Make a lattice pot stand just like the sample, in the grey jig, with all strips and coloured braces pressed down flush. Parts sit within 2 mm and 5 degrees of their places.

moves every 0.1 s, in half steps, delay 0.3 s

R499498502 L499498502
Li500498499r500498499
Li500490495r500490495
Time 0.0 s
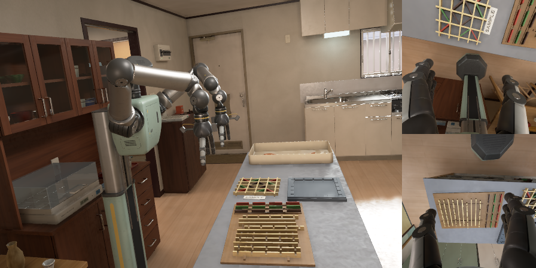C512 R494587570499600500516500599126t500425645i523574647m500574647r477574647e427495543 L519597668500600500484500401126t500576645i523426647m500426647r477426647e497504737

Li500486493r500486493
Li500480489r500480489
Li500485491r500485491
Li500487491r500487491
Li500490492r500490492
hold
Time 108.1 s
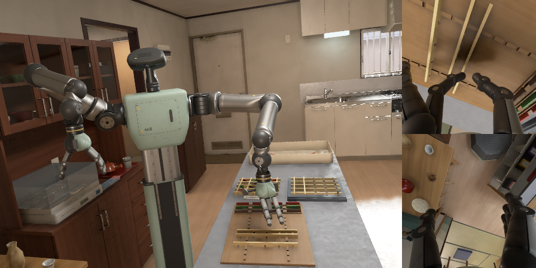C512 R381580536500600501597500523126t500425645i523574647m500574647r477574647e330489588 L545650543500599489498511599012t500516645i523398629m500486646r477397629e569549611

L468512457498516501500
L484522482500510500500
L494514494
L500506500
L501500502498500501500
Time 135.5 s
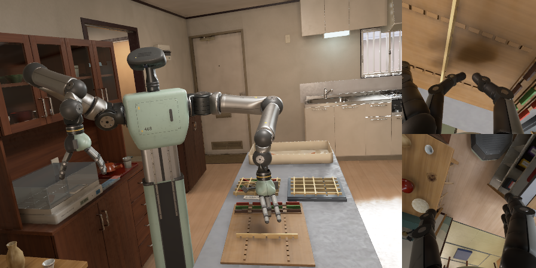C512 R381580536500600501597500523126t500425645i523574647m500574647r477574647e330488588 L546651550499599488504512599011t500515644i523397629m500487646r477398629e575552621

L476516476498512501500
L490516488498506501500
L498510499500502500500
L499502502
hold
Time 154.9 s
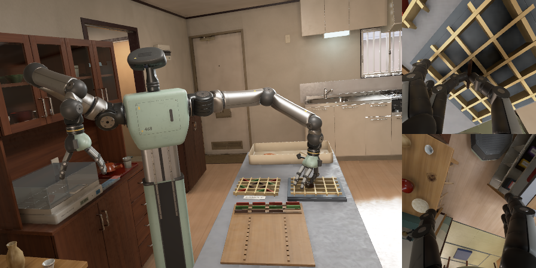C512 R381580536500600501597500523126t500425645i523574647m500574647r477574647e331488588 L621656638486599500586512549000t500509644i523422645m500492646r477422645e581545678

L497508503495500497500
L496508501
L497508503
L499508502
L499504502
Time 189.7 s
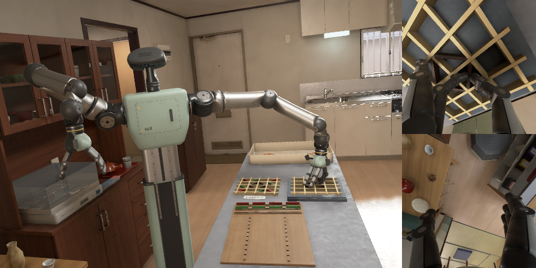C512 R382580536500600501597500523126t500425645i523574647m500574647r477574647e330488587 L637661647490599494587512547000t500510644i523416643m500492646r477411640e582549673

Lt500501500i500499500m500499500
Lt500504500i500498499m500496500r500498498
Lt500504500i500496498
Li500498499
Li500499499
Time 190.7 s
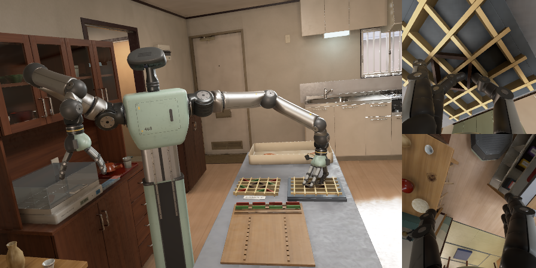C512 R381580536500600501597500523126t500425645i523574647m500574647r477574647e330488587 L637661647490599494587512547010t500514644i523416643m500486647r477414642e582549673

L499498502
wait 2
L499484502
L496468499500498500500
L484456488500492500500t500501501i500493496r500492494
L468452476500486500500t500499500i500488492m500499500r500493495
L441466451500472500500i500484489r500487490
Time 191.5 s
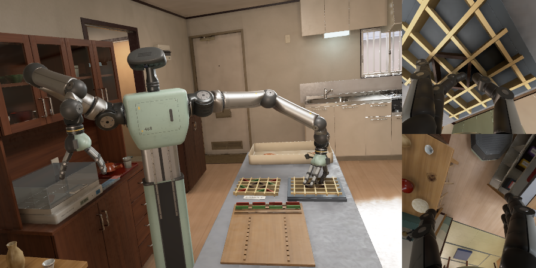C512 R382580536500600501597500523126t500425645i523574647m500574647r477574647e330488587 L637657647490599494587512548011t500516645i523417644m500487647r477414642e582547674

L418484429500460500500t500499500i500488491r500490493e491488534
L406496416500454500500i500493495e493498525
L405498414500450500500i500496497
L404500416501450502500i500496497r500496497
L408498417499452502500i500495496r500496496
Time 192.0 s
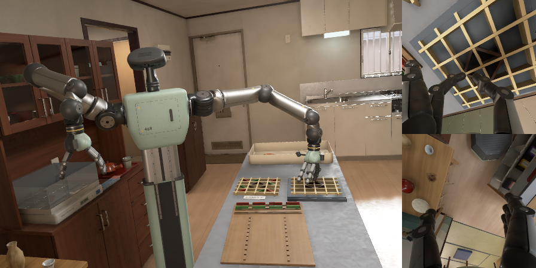C512 R381580536500600501597500523126t500425645i523574647m500574647r477574647e330488587 L620650631492599491570512571012t500516645i523404635m500486647r477405636e580542684

L411498420498456501500i500496496r500496496
L423500431498460501500i500497497r500496496
L435504444498468501500i500497497r500496496
L452510458500476500500r500496497
L470516476500484500500
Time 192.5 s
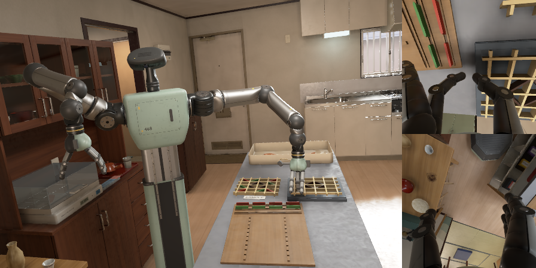C512 R381580536500600501597500523126t500425645i523574647m500574647r477574647e331488587 L596651609496599489533512594012t500516645i523401632m500486647r477403634e581543680

L484518490
L493510498498498501500r500496496
hold
Lr500496497
L499498502500500500500
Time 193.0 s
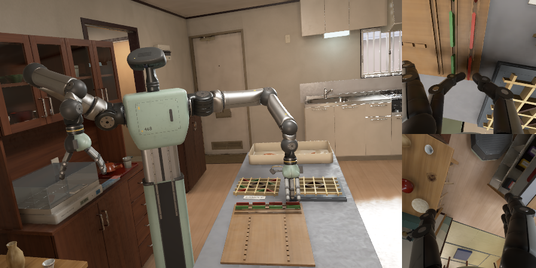C512 R382580536500600501597500523126t500425645i523574647m500574647r477574647e330488587 L589655603497599488521512597012t500516645i523400631m500486647r477400632e582546675

hold
hold
hold
hold
L498518499
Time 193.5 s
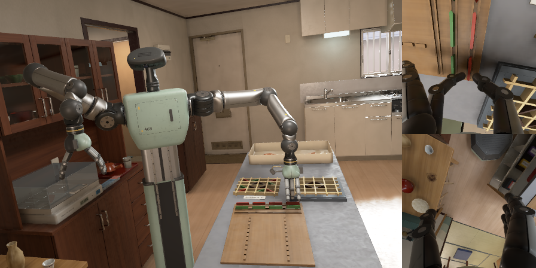C512 R381580536500600501597500523126t500425645i523574647m500574647r477574647e330488587 L589655603497599488520512597012t500516645i523400631m500486647r477397629e582546675

L499536496502502501500
L499532498i500496497
L500516500t500498500i500498498m500502500
L499508502t500495500i500498498m500505500
Lm500505500
Lt500495500m500506500
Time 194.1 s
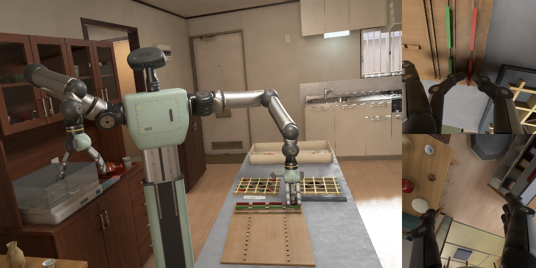C512 R382580536500600501597500523126t500425645i523574647m500574647r477574647e330488587 L589661602496599489521511597012t500516645i523398630m500486647r477397629e582548671

Lt500495500m500506500
L498498501t500497498m500507497r500501501
Lt500489494i500505504m500518490r500505505
L498496501t500482490i500506505m500528482r500506505
L499484502t500480489i500506505m500529481r500506505
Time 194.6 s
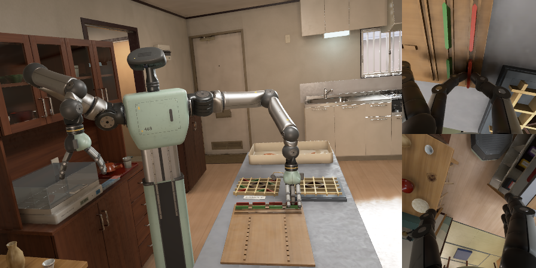C512 R381580536500600501597500523126t500425645i523574647m500574647r477574647e330488587 L589662602496599489521512597003t500511645i523398629m500491648r477397629e583548671

L499470504500498500500i500506505m500529482r500506505
L505456517500488500500i500506505r500506505
L516450533500476500500t500481490i500507505r500507505
L530462558499458498500i500507504r500506504
L542482577499444498500e484482563
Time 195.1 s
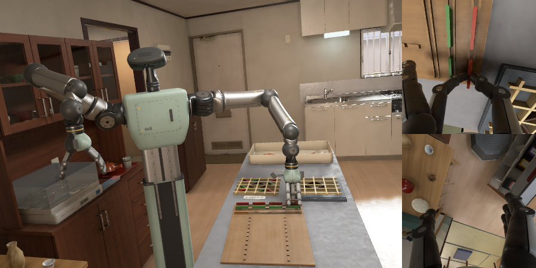C512 R382580536500600501597500523126t500425645i523574647m500574647r477574647e330488587 L589657603496599489520511597000t500510644i523405635m500493646r477404635e582546675

L543494581500442500500i500506504r500505503e484488557
L542498575498444501500i500507504r500505503
L535500560500454500500
L526506551500464500500i500503502r500504502
L516510531499476498500i500503501
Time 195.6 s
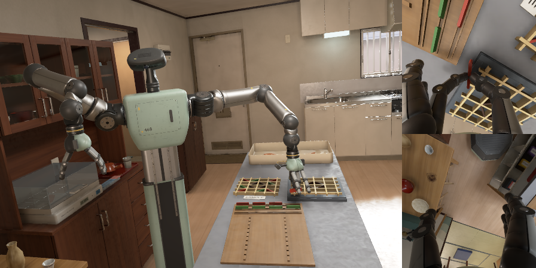C512 R381580536500600501597500523126t500425645i523574647m500574647r477574647e330488587 L600651620502599488475512596000t500510644i523413641m500493646r477412640e577541690

L508514519499488498500
L502508508500496500500i500501500r500503501
Li500502501
L498498501r500503501
Lr500503501
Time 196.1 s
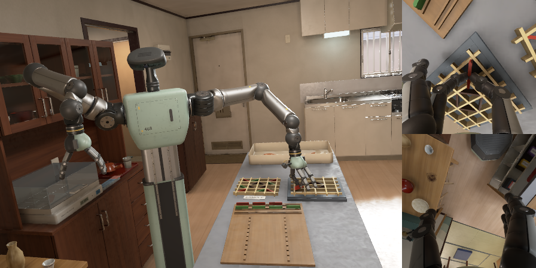C512 R381580536500600501597500523126t500425645i523574647m500574647r477574647e331488587 L606654630505599489452512587000t500510644i523420644m500493646r477417643e576540693

hold
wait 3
L497498503497500503500
L498498507493500511500
L500502506493500512500
L501506504496500507500
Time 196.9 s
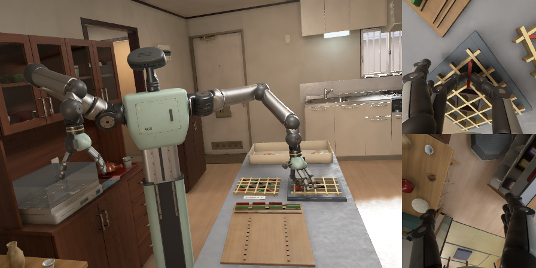C512 R382580536500600501597500523126t500425645i523574647m500574647r477574647e331488587 L605654629504599488452512587000t500510644i523422645m500493646r477422645e576540693

L501508502
L501504502499500502500
L499500502500500500500
L499502502504500493500
L496506501505500488500
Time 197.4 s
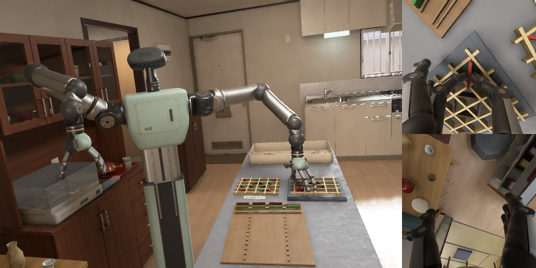C512 R382580536500600501597500523126t500425645i523574647m500574647r477574647e331488587 L606656630497599485451512586000t500510644i523422645m500493646r477422645e576540693

L494508500505500490500
L496508499504500493500
L496508499
L496510501
L499510502
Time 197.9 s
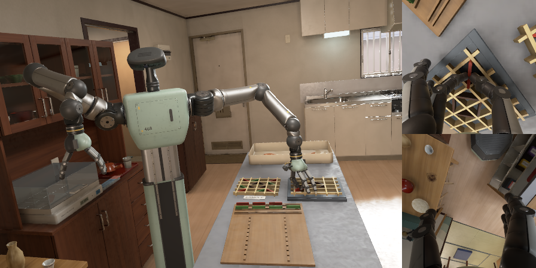C512 R381580536500600501597500523126t500425645i523574647m500574647r477574647e330488587 L606658630504599488452512587000t500510644i523422645m500493646r477422645e577540692

L499508502
hold
hold
L499500502502500499500
hold
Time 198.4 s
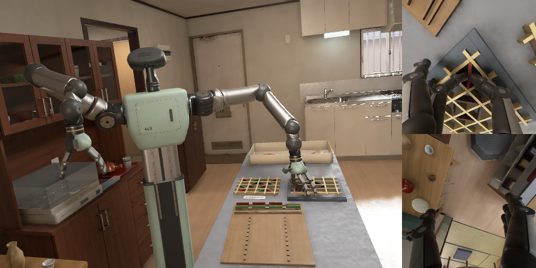C512 R381580536500600501597500523126t500425645i523574647m500574647r477574647e331488587 L606660630505599488452513587000t500510644i523422645m500493646r477422645e577541691

hold
L498498501t500485493m500522488
Lt500495498m500508497
L498498501t500501500m500500501r500500501
Lm500499500r500500501
Lr500501500
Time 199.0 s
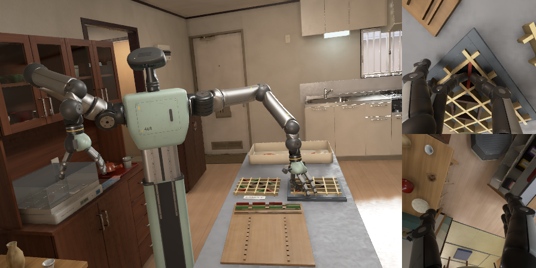C512 R381580536500600501597500523126t500425645i523574647m500574647r477574647e331488587 L606660630505599489452512587000t500510644i523422645m500492646r477422644e577541690

Lt500501500m500500499r500499499
Lt500503500m500498499
Lm500498499r500500499
Lt500503499r500501500
hold
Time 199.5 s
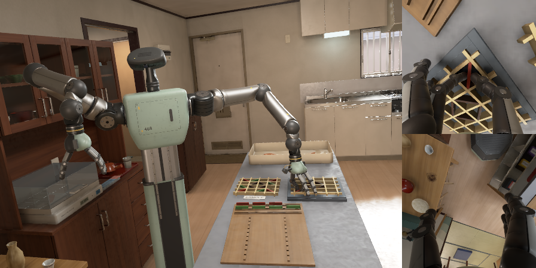C512 R381580536500600501597500523126t500425645i523574647m500574647r477574647e331488587 L606660630505599489452512587005t500512644i523422645m500490647r477421644e577541690

Lt500501500
Lr500501501
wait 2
L499486502
L498472501
L493460492500506500500i500493496m500499500r500494497
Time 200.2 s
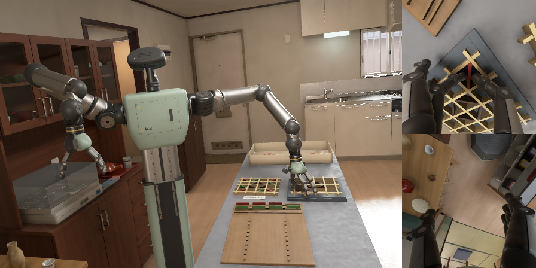C512 R381580536500600501597500523126t500425645i523574647m500574647r477574647e330488587 L606660630505599489452512587009t500514644i523422645m500488646r477421644e577541690

L484454476500514500500i500486492m500498501r500485492
L469466447500528500500t500501501i500481488r500483490
L459484420500544500500i500485490r500485490
L453496406501552502500i500489492r500489492
L451498402501554502500i500493494r500492494
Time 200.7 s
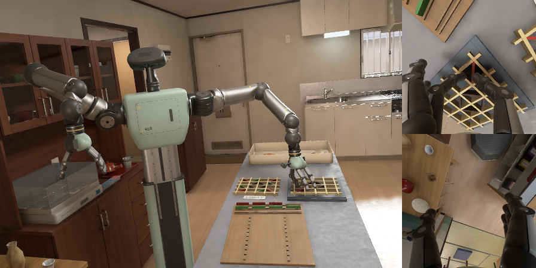C512 R381580536500600501597500523126t500425645i523574647m500574647r477574647e331488587 L602651624504599488463512592010t500515644i523410639m500487646r477410639e577540691

L454498411500548500500i500495496
L461500426500540500500r500498498
L467506441500534500500
L475512458500526500500
L484514476499514498500r500498498
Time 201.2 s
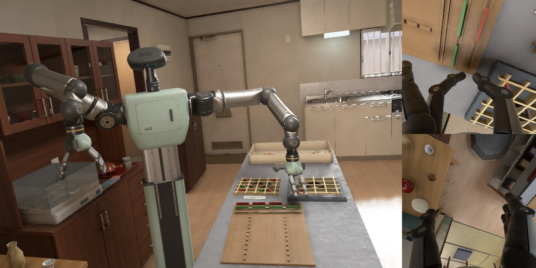C512 R382580535500600501597500523126t500425645i523574647m500574647r477574647e330488587 L590651599498599488507512599012t500516645i523398629m500486647r477398630e582546673

L492514488499506498500r500497497
L497508497
hold
L499498502498500501500
hold
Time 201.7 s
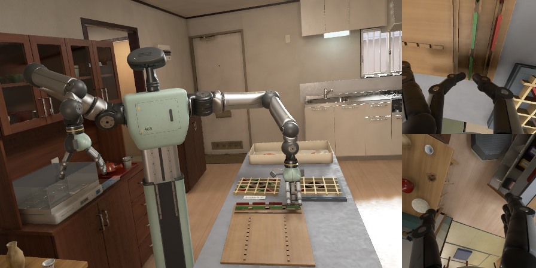C512 R381580536500600501597500523126t500425645i523574647m500574647r477574647e330488587 L587655592497599489521512597012t500516645i523398629m500486647r477400631e583549666

hold
hold
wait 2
L499518502
L499536502
L499530502
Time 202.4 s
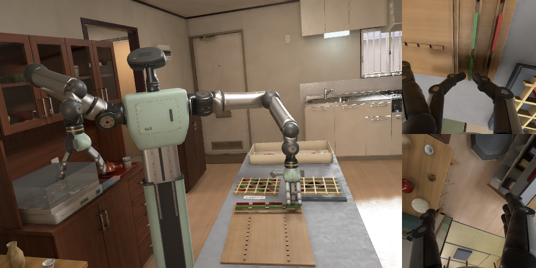C512 R381580536500600501597500523126t500425645i523574647m500574647r477574647e330488587 L587655592497599488521512597012t500516645i523398629m500486647r477400631e583549667

L498516501500500500500t500498500m500502500r500498498
L499506502t500495500m500505500
L497502503
Lt500495500m500506500
Lt500495500m500506500
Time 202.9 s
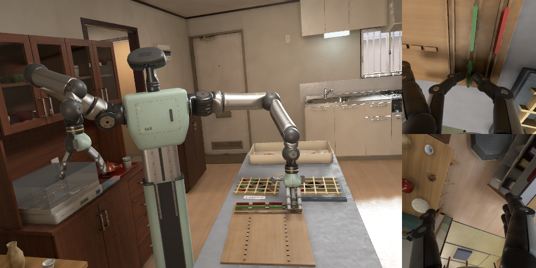C512 R382580536500600501597500523126t500425645i523574647m500574647r477574647e330488587 L587661592496599488521512597009t500514645i523398629m500488647r477400632e583551664

Lt500496498m500507497
Lt500489494i500504503m500518490r500500499
Lt500482490i500506505m500528482r500503502
L498486501t500480489i500506505m500530481r500505504
L501470504i500506505r500505504
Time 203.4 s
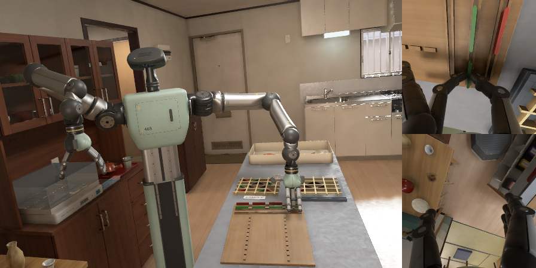C512 R381580536500600501597500523126t500425645i523574647m500574647r477574647e330488587 L587661592497599488521512597001t500511645i523398630m500492647r477401632e583551664

L514454512500492500500i500506505r500503502
L531448526500484500500i500507505r500502502
L560464547500470500500i500507504r500502501
L584482564500458500500
L600492576500452500500i500506503
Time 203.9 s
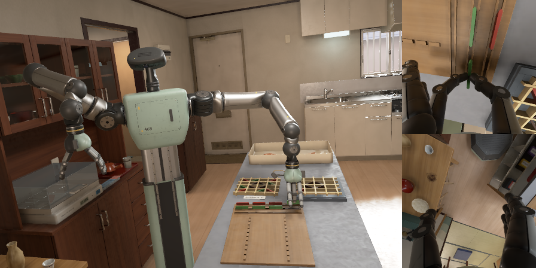C512 R381580536500600501597500523126t500425645i523574647m500574647r477574647e330488587 L591653595497599488515512598000t500510644i523407637m500492646r477409639e583548669

L600496576500450500500i500507504
L594498570499452498500
Re503500497 L581498561499460498500i500507503r500496498e498504513
L566500551499466498500
L551502539499474498500
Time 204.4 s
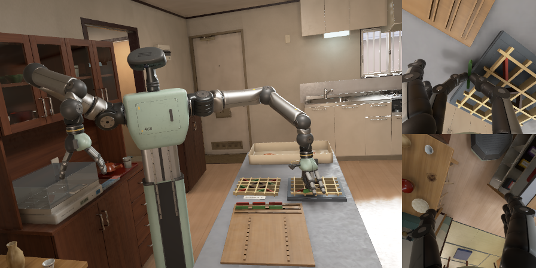C512 R382580536500600501597500523126t500425645i523574647m500574647r477574647e330488587 L617651614502599488472512595000t500510644i523417643m500492646r477415643e581544679

L531510528500484500500
L517512514500492500500
L506508506r500501500
L499500502499498498500
Lr500502501
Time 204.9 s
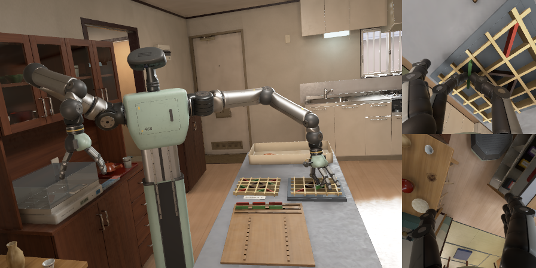C512 R382580536500600501597500523126t500425645i523574647m500574647r477574647e330488587 L630653623504599488452512587000t500510644i523422645m500492646r477411640e581545679

Lr500505503
hold
hold
hold
L496498499
